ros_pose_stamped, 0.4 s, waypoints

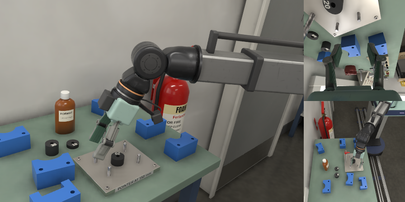R 723 -435 94, 38 -17 -91, 41 91 0, 56. Camera 1034 25 472, -65 -64 -42, -74 67 13
pose: {position: {x: 0.7226, y: -0.4346, z: 0.0942}, orientation: {x: 0.205, y: 0.955, z: -0.045, w: 0.211}}
gripper: {position: 0.0565}

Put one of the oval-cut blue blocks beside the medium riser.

pose: {position: {x: 0.8000, y: -0.4811, z: 0.0909}, orientation: {x: 0.089, y: 0.971, z: -0.019, w: 0.219}}
